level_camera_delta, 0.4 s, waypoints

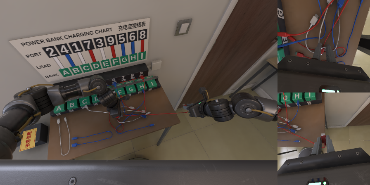R 271 622 324, -27 82 50, 88 0 47, 16. L -112 719 327, 20 98 3, 16 0 -99, 17. Base. Head 0 56. Camera 771, 0 83 56, 100 0 0

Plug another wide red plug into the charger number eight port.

R500500500500500500484 L500500500 B500500500
